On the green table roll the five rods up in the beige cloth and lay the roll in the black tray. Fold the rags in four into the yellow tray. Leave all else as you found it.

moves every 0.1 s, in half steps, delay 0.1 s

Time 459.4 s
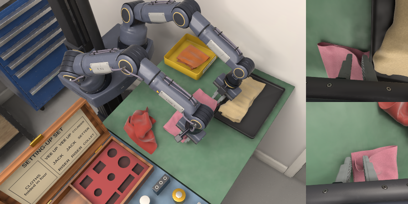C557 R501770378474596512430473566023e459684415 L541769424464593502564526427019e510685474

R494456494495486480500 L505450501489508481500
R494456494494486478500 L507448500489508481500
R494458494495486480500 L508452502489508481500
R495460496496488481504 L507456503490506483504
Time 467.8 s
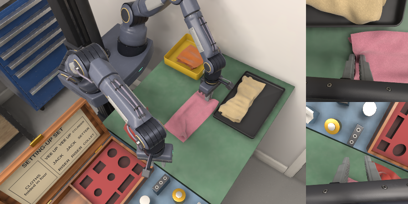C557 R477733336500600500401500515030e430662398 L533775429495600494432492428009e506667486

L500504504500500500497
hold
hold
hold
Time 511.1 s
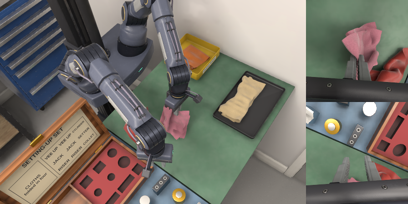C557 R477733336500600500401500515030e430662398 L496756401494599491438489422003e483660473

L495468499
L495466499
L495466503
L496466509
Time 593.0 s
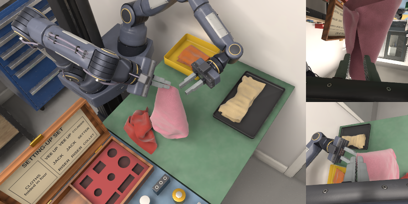C557 R491679381570569517467553422002e386639418 L502710398418517445555500417027e512670492

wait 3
L501498502
hold
L499500503
hold
hold
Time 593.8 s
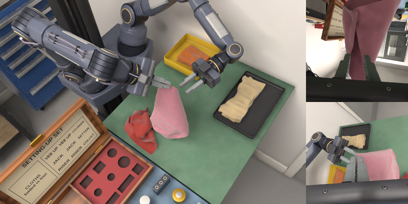C557 R491679381570569517467553422002e386639418 L503710398418518445556500417027e512670492

L494498501
L489498502
L479498501
L473500502
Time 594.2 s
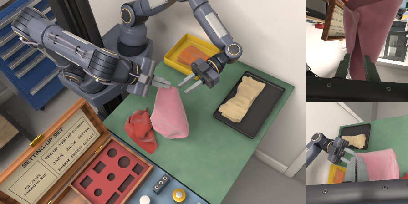C557 R491679381570569517467553422002e386639418 L501710398418517445556500417027e512670492

L468502501
L467500499
L467500496
L472500496
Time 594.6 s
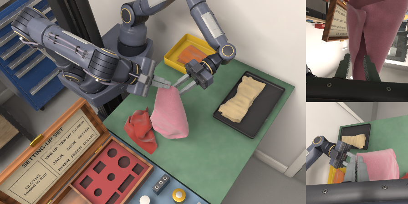C557 R490679381570569517467553422002e386639418 L494711397418517445556500417027e510667493

L475502494
L478502490
L479502489
L479502489
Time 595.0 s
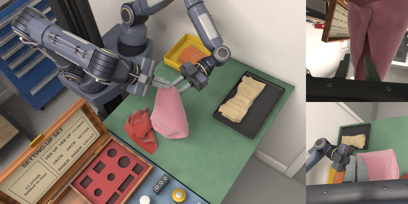C557 R490679381570569517467553422002e386639418 L491711395418518445556500417027e509667492

L479502489
L479502489
L483504491
L489506493500500500495
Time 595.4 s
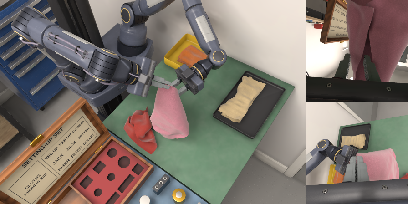C557 R490679381570569517467553422002e386639418 L487712393418517445556500417027e508667490

L495506496
L499508498500500500491
L503508501
L504510500
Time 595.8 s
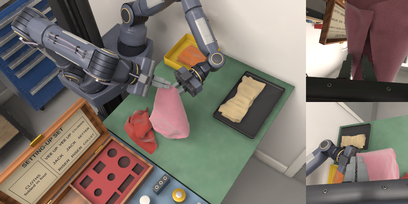C557 R490679381570569517467553422002e386639418 L486714391418517445555500417018e508668489

L504508500
L503508501500500500495
L501506502500500500496
L501504502
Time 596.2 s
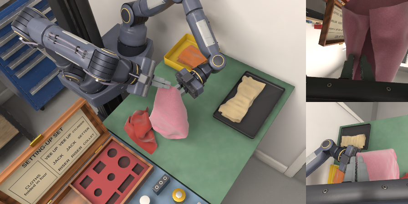C557 R490679381570569517467553422002e386639418 L487716391418517445555500417013e509669488

hold
hold
hold
hold
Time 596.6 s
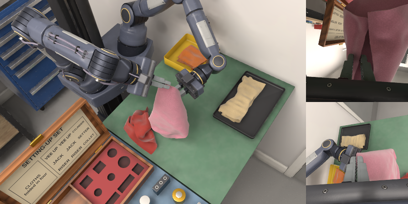C557 R490679381570569517467553422002e386639418 L487716391418517445555500417014e509670488

hold
hold
hold
hold
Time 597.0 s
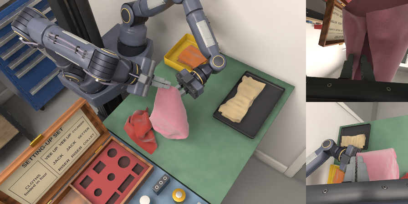C557 R490679381570569517467553422002e386639418 L487716391418517445555500417014e509670488

hold
hold
hold
hold
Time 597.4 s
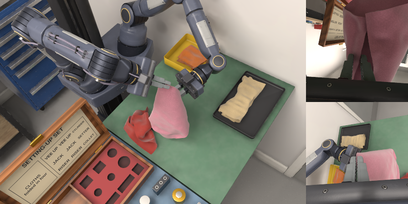C557 R490679381570569517467553422002e386639418 L487716391418517445555500417014e509670488

hold
hold
hold
hold
hold
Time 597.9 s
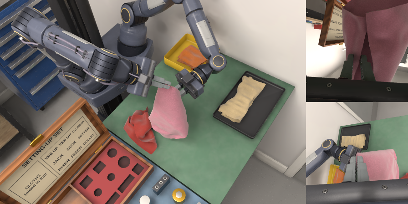C557 R490679381570569517467553422002e386639418 L487716391418517445555500417014e509670488

L499502503
L499506503
L499512503
L498514501e499506491
L498518501e499506491
